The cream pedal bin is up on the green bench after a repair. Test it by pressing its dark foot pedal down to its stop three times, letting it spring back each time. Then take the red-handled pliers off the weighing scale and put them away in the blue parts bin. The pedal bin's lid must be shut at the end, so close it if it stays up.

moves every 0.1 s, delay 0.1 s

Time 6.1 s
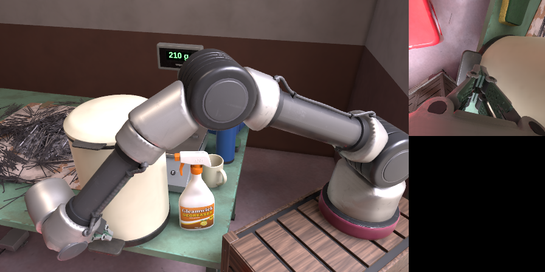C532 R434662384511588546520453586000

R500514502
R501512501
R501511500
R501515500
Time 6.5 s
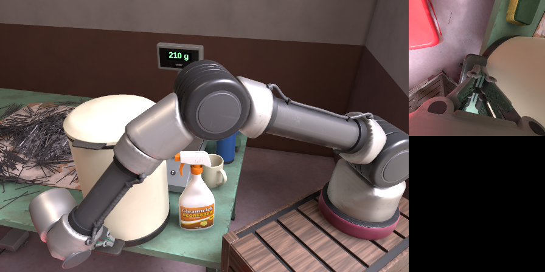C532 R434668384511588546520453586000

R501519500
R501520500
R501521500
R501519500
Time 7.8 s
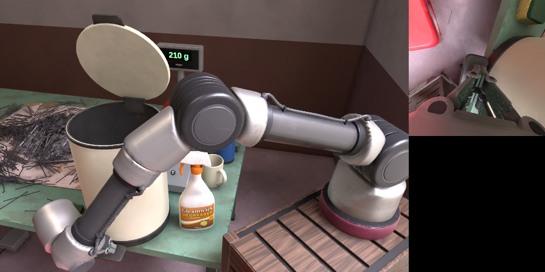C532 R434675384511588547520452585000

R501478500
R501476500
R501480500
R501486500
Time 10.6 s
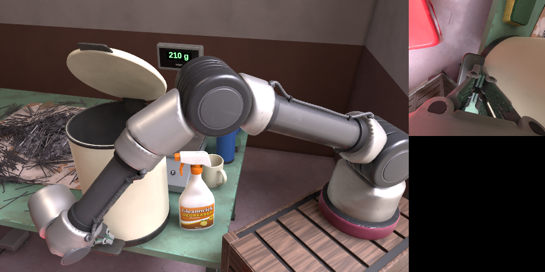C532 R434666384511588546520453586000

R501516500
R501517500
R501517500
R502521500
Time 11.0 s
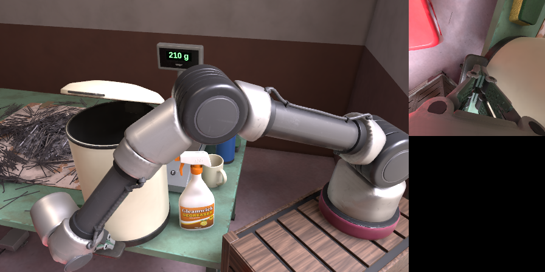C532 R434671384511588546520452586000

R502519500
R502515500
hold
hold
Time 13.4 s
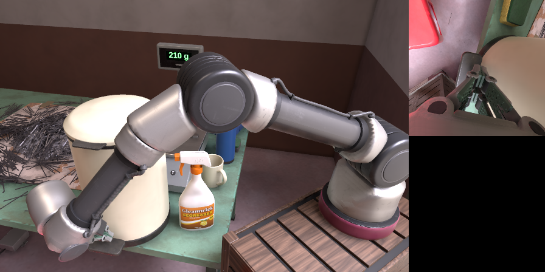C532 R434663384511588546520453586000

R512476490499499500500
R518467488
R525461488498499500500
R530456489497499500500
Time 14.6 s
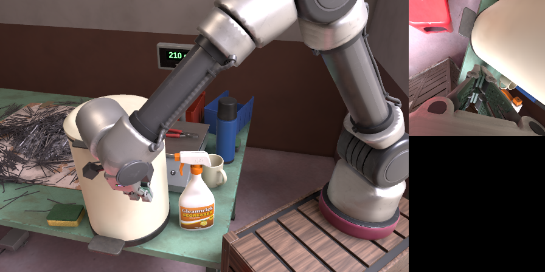C532 R467620380507593535516464592000

R536465529495499500500
R534469535494500500500
R531473540494500500500
R526478546494500500500
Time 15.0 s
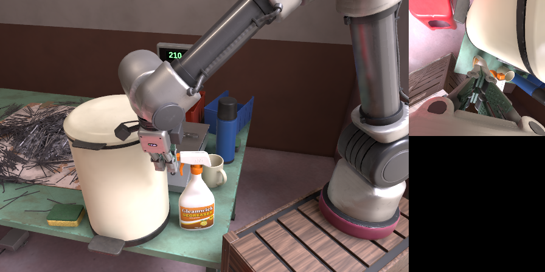C532 R481607391506596527515473595000

R523483550495500500540
R518489554495500500540
R514494555496500500540
R508500556496501501540
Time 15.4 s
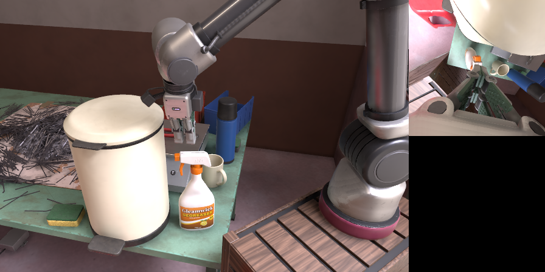C532 R490601411505598518515481597000

R505504557496501501540
R501508557497501501540
R498511556497500501540
R495514555498501501530
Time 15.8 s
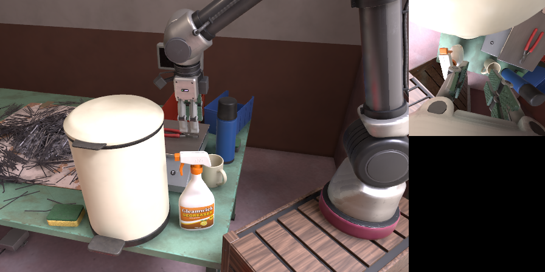C532 R492602433504599511516488598054

R492517555498501501500
R490519554498501501500
R488520553498501501500
R487521551498501501500
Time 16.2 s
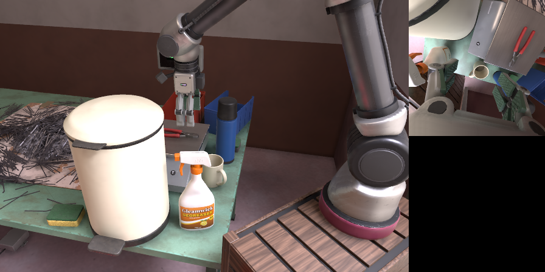C532 R489609455502600507517493598084

R485523550498501501500
R484525549499501501500
R483527548499501501500
R483528547499501501500
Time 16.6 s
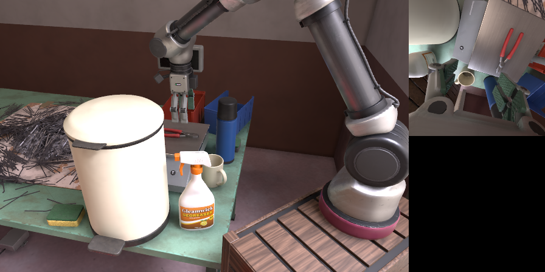C532 R483618474502600503518497598084

R483530546499501501500
R484531542499501502500
R484532537
R487529529
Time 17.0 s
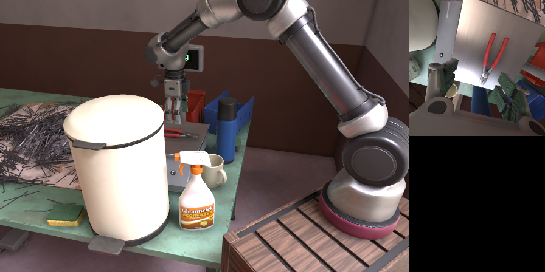C532 R475630492501600500520500598084

R490524521500500500500
R494517513
R497511508
R499504503501500501500
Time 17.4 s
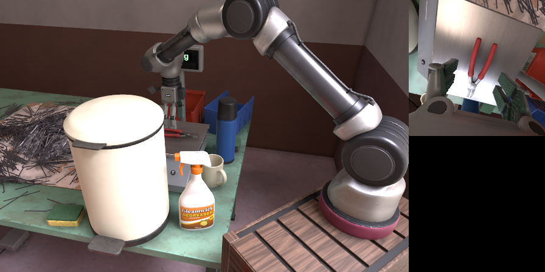C532 R471640502501600499520501598084

hold
hold
hold
hold
R500499499
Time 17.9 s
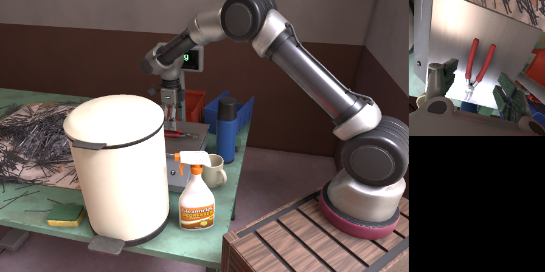C532 R470642503500600500520500598084

hold
hold
R500498499
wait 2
R501501500
R501506500
R500512500500501500500
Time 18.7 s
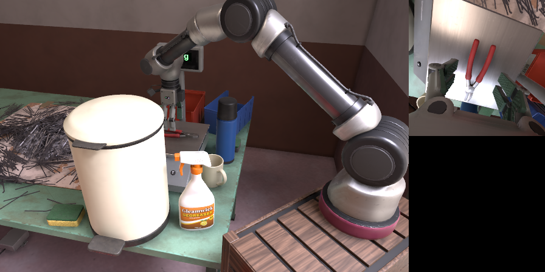C532 R470642503500600500520500598084

R500516499
R500517499
R501516499500500500460
R500512499500500501460
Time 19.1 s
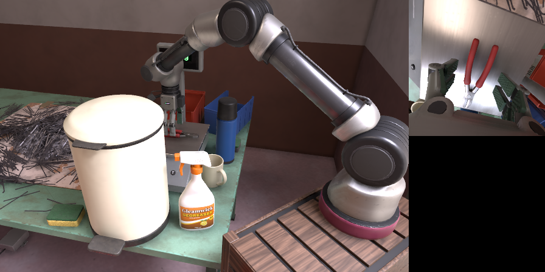C532 R470649503500600500521500598084

R500508499500500501460
hold
R501501500
R501498500500500500460
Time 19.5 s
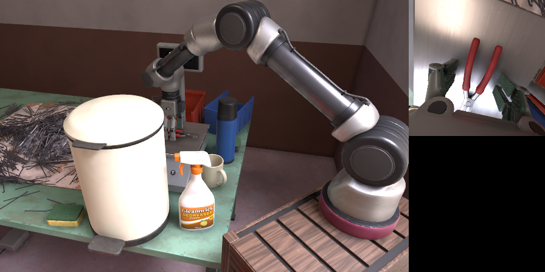C532 R470653503500600500521500598078

R501499500500500500460
R501500499500500500490
R501500499500501500490
R501500499500500500490
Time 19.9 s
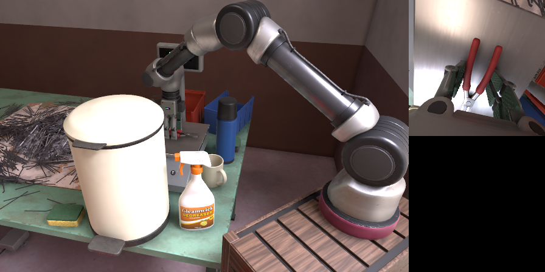C532 R470653503499600500521500598053

R501500499500500500500
hold
hold
hold
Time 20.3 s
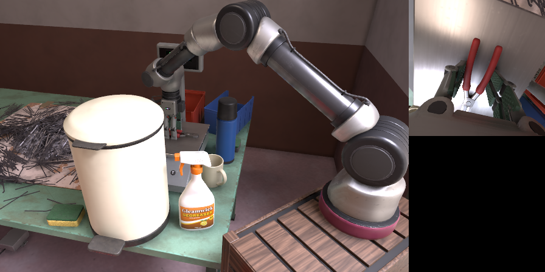C532 R470653503499600500521500598053

R501497499
R501493499
R501485500
R500477500
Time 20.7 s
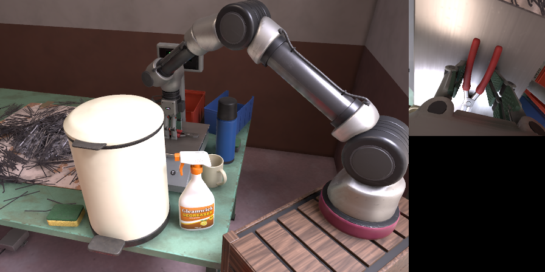C532 R470652503500600500521500598053

R500473500
R500474499
R501480499
R500486500
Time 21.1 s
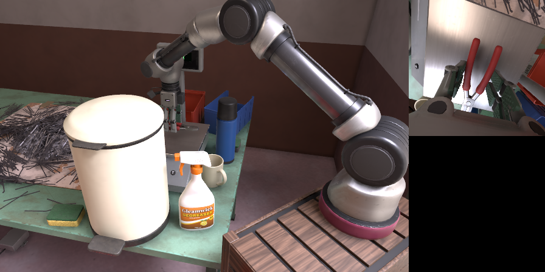C532 R470644503500600500521500598053

R501493500
hold
R501498499
hold
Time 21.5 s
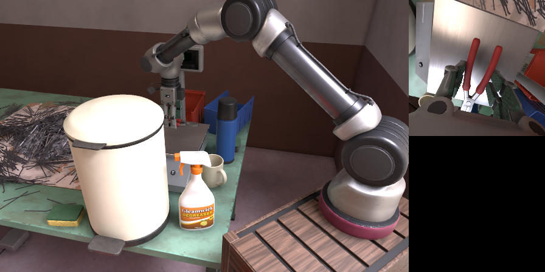C532 R470640503499600500521500598053

hold
R502494498
R504489496500501500500
R508479494500504499500
R513472493499507499500
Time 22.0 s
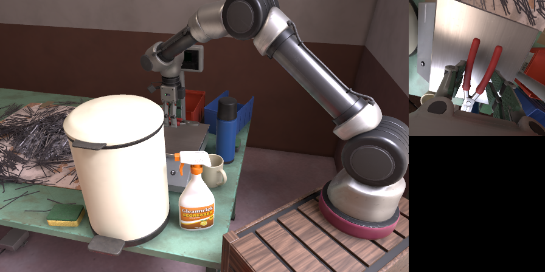C532 R471638502500600500522500598053

R521464492499511498500
R528460492498515498500
R531458494497518497500
R532461497497519497500
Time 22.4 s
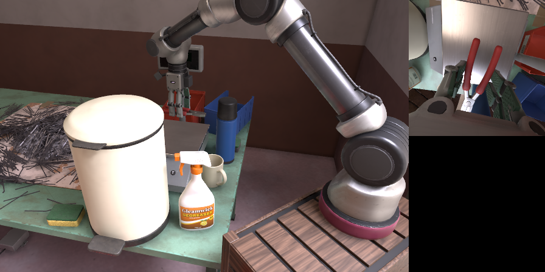C532 R479625499501600498538501592053

R533465500497519497500
R534468502498520497500
R535472506498520497500
R535476509498520497500
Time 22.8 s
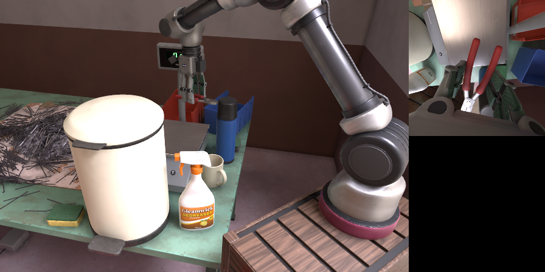C532 R492612499504600494562503578053

R536481513498520498500
R536484517498520498500
R536488523499520498500
R535492528500520498500
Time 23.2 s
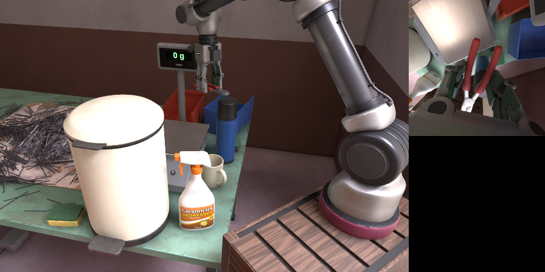C532 R506605505504599489581503558053

R534498534501520499500
R532502538501520499500
R529507543501519499500
R526510547502519499500
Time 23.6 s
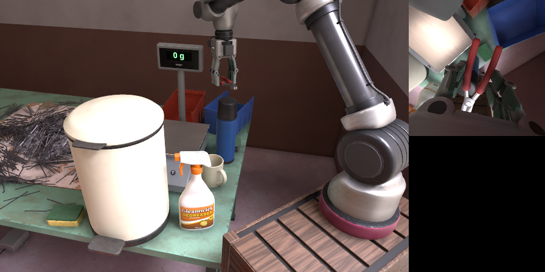C532 R520605520502599489594501533053

R522515550502519499500
R518519551503519500500
R514524551503519500500
R512527550504518500500
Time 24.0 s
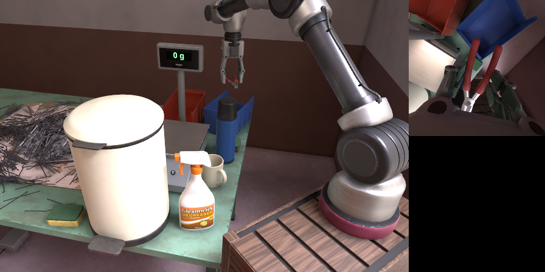C532 R528612541500600490600500507053

R509532547504518500500
R507535544504518500500
R504540540504517499500
R503544536504517499500
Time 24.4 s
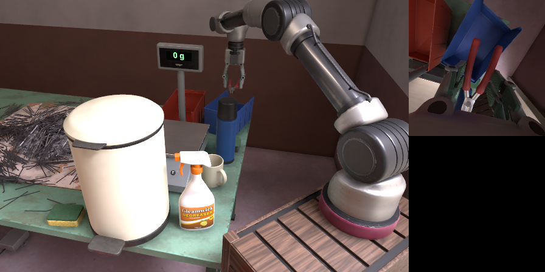C532 R532626560499600494598500481053

R501549530504516500500
R500552525504514500500
R499554518503511500500
R498555512503509500500
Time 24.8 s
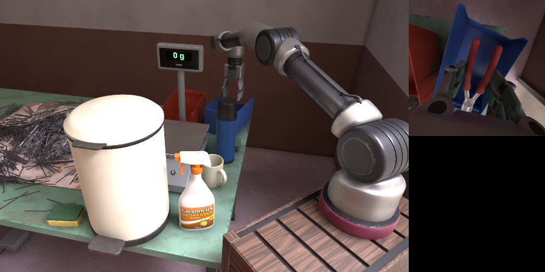C532 R532646572499600499592500461053

R498551506502507500500
R497545501502504500500
R497535498501502500500
R497526497501501500500
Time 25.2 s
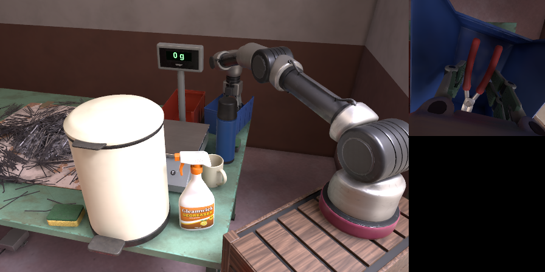C532 R532667575499600501588501453053

R498519497
R498516497
R499512497
R499509497
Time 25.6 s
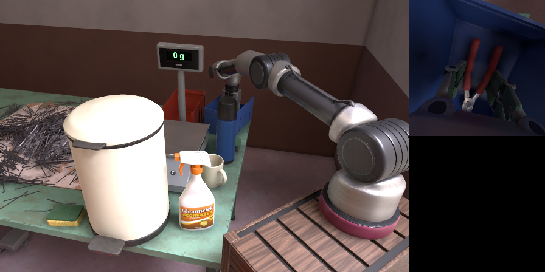C532 R531676574499600501588501452053

hold
R500499498
hold
hold
R500499499500500500515
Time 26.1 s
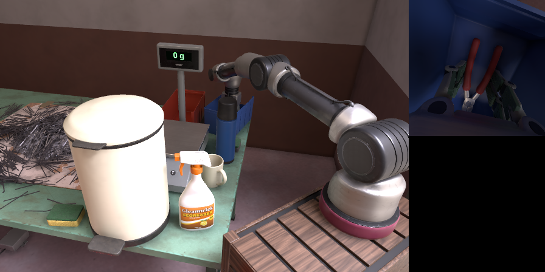C532 R531678574499600501588501452053

hold
hold
hold
hold
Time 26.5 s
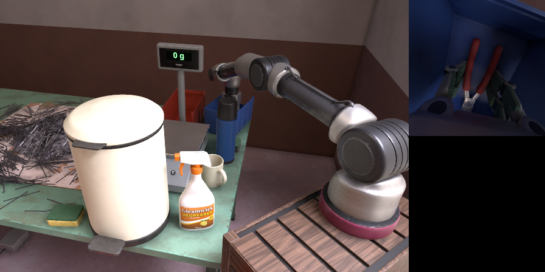C532 R531678574499600501588501452053

hold
hold
hold
R500495498
R499492498
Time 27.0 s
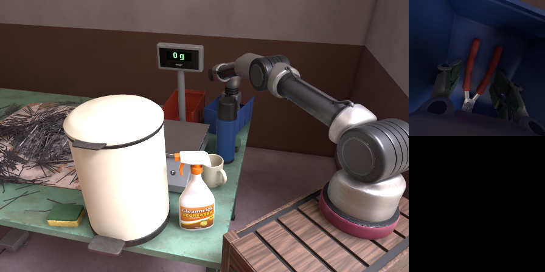C532 R531678574499600501588501452068

R499486497
R498480496
R498470495
R496461494
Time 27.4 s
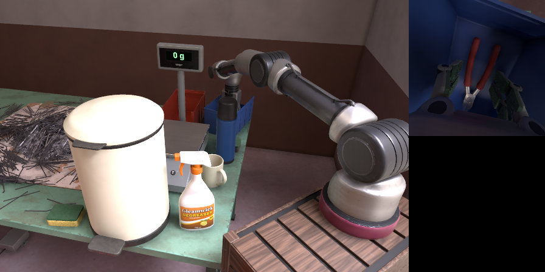C532 R531674573499600501588501452068

R496453493
R495449492
R496448491
R496451491
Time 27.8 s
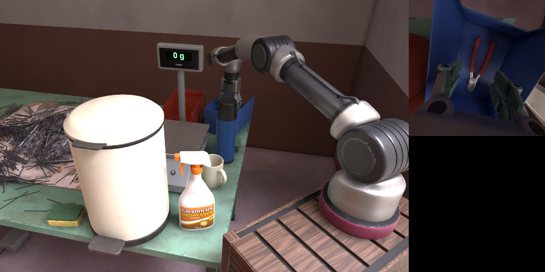C532 R529657571499600501588501452068

R497457493
R497465494
R498474496
R499482497
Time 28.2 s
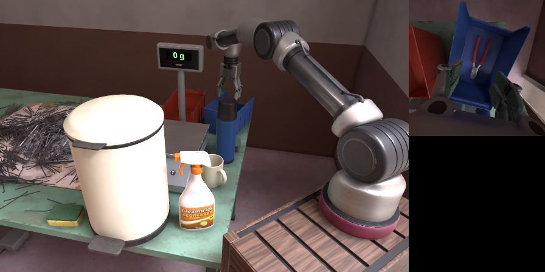C532 R528640568499600501588501452068

R499490498
R499495498
hold
hold
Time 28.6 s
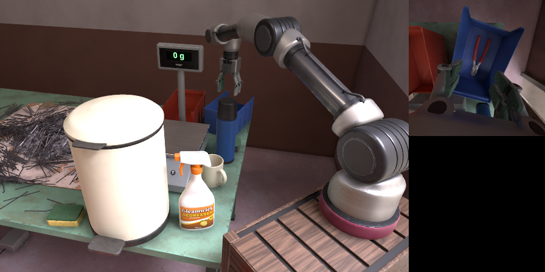C532 R527635568499600501588501452068

hold
hold
hold
hold
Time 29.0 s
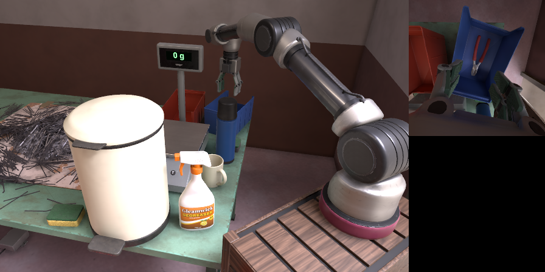C532 R527635568499600501588501452068

hold
hold
hold
hold
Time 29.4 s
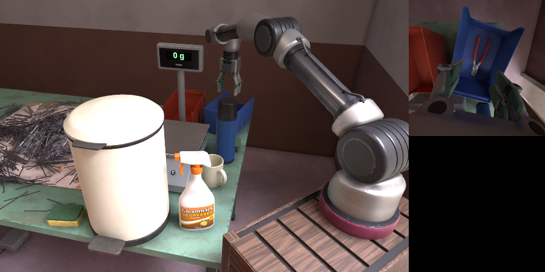C532 R527635568499600501588501452068

done
